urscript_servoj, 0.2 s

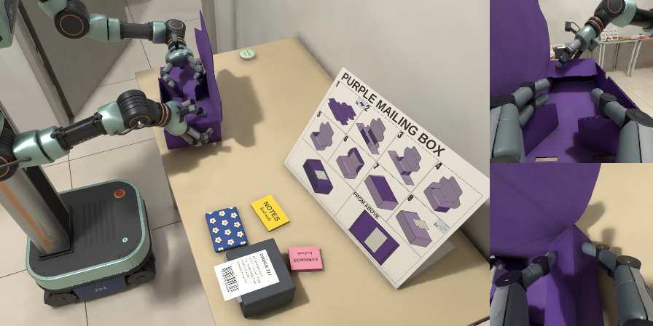R joints -14 10 115 26 -54 107, 500 -209 865, 71 28 -65, -8 -88 -47, 44, tips 0 -28 145, 12 22 146, -12 43 147. L joints 18 -3 59 80 -91 -19, 481 -24 882, -7 -99 -11, -99 8 -11, 60, tips 0 37 145, 12 -39 146, -12 -42 147. Torso joints 752. Base. Camera 384 -1003 1623, 18 62 -76, 96 -29 -1
servoj([-0.2502, 0.1702, 2.0150, 0.4532, -0.9385, 1.8616]) # right
rq_move(167) # right
set_thumb([0.000, -0.028, 0.145]) # right
set_index([0.012, 0.022, 0.146]) # right
set_middle([-0.012, 0.043, 0.147]) # right
servoj([0.3170, -0.0559, 1.0266, 1.4026, -1.5882, -0.3398]) # left
rq_move(134) # left
set_thumb([0.000, 0.037, 0.145]) # left
set_index([0.012, -0.039, 0.146]) # left
set_middle([-0.012, -0.042, 0.147]) # left
set_torso([0.752])
set_base([0.000, 0.000, 0.0000])

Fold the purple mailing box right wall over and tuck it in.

servoj([-0.2544, 0.0582, 2.0226, 0.2569, -0.9453, 1.7922]) # right
rq_move(203) # right
set_thumb([0.000, -0.025, 0.145]) # right
set_index([0.012, 0.015, 0.145]) # right
set_middle([-0.012, 0.040, 0.147]) # right
servoj([0.3196, -0.0503, 0.9688, 1.4176, -1.5867, -0.3822]) # left
rq_move(129) # left
set_thumb([0.000, 0.039, 0.145]) # left
set_middle([-0.012, -0.039, 0.147]) # left
set_torso([0.750])
set_base([0.000, 0.000, -0.0003])
